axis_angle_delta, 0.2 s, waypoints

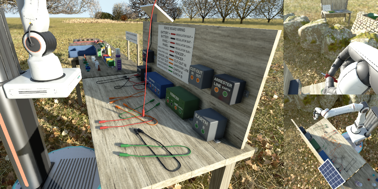R 645 -214 573, 53 -14 -84, -25 -97 0, 0, tips 26 52 155, 26 77 157, 9 64 89, -15 61 79, -31 60 72. Base. Camera 497 -906 495, 7 91 -42, 100 -7 0

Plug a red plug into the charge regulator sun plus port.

position: 0.0 0.0 0.0; thumb: 0.2 1.3 -0.6; index: 0.2 -1.0 -0.5; middle: 0.0 0.0 -0.1; ring: 0.0 0.0 0.0; little: 0.1 0.0 0.0
base: 0.0 0.0 0.0
